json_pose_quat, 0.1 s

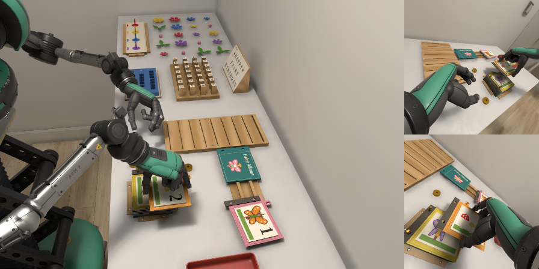R 501 -190 76, 4 1 -100, 100 7 4, 61, tips 15 -6 124, 15 95 127, 6 45 63, -10 43 56, -22 42 51. L 438 48 81, -12 -81 -57, -99 14 1, 33, tips 15 -23 124, 24 -71 126, 7 -71 125, -10 -41 66, -22 -39 60. Base. Camera 502 -804 719, 10 78 -62, 99 -11 2
{"right": {"position": [0.501, -0.190, 0.076], "rotation": [0.009, 0.681, 0.732, 0.017], "gripper": 0.061, "thumb": [0.015, -0.006, 0.124], "index": [0.015, 0.095, 0.127], "middle": [0.006, 0.045, 0.063], "ring": [-0.010, 0.043, 0.056], "little": [-0.022, 0.042, 0.051]}, "left": {"position": [0.438, 0.048, 0.081], "rotation": [0.352, 0.583, -0.667, 0.302], "gripper": 0.033, "thumb": [0.015, -0.023, 0.124], "index": [0.024, -0.071, 0.126], "middle": [0.007, -0.071, 0.125], "ring": [-0.010, -0.041, 0.066], "little": [-0.022, -0.039, 0.060]}, "base": [0.000, 0.000, 0.000]}

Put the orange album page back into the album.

{"right": {"position": [0.470, -0.178, 0.073], "rotation": [0.006, 0.685, 0.728, 0.013], "gripper": 0.046, "thumb": [0.016, 0.023, 0.126], "index": [0.017, 0.066, 0.128], "ring": [-0.010, 0.042, 0.056], "little": [-0.021, 0.041, 0.051]}, "left": {"gripper": 0.034, "thumb": [0.015, -0.022, 0.125], "middle": [0.007, -0.072, 0.125], "ring": [-0.010, -0.040, 0.065], "little": [-0.021, -0.039, 0.060]}}
